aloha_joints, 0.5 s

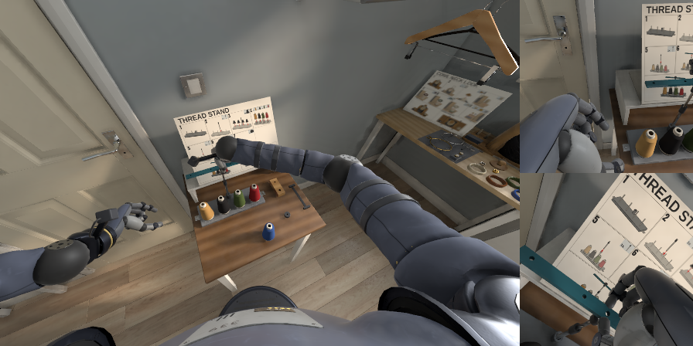R joints 67 6 -81 78 34 -66 56, 600 99 239, 4 3 -100, 94 34 4, 6, tips 18 32 107, 18 60 108, 7 45 63, -10 43 56, -22 42 51. L joints -14 100 -30 142 -5 -42 147, 391 285 271, 28 -50 -82, -87 -50 1, 27, tips 15 -18 124, 15 -76 125, 6 -43 74, -10 -40 66, -21 -40 59. Torso joints 800. Base. Camera 126 -8 766, 63 -7 -77, -10 -99 0
[-0.240, 1.747, -0.521, 2.478, -0.095, -0.729, 2.570, 0.28, 0.015, -0.018, 0.124, 0.015, -0.076, 0.125, 0.006, -0.043, 0.074, -0.010, -0.040, 0.066, -0.021, -0.040, 0.059, 1.162, 0.109, -1.413, 1.359, 0.602, -1.148, 0.984, 0.06, 0.018, 0.032, 0.107, 0.018, 0.060, 0.108, 0.007, 0.045, 0.063, -0.010, 0.043, 0.056, -0.022, 0.042, 0.051, 0.800, 0.000, 0.000, 0.000]

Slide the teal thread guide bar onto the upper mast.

[-0.240, 1.747, -0.522, 2.478, -0.096, -0.729, 2.571, 0.28, 0.015, -0.017, 0.124, 0.015, -0.075, 0.125, 0.006, -0.043, 0.074, -0.010, -0.040, 0.066, -0.022, -0.040, 0.059, 1.152, 0.108, -1.416, 1.351, 0.589, -1.136, 0.989, 0.00, 0.019, 0.038, 0.103, 0.020, 0.052, 0.104, 0.007, 0.045, 0.063, -0.010, 0.043, 0.056, -0.022, 0.042, 0.051, 0.800, 0.000, 0.000, 0.000]
